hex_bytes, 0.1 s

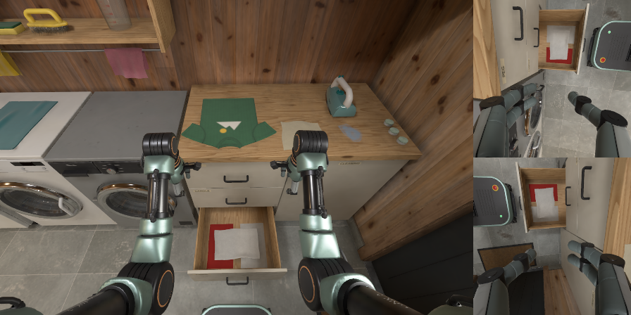R 182 617 401, -3 99 14, -2 -14 99, 48, tips 0 -33 145, 12 32 147, -12 32 147. L -188 616 393, 3 99 14, 3 14 -99, 48, tips 0 33 145, 12 -32 146, -12 -32 146. Base. Head 0 50. Camera 1586, 0 77 64, 100 0 0

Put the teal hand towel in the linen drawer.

7FA8008018008008009E98008008008008008008008008008068007FF8008008009EA800800800800800800800800800800862800800800
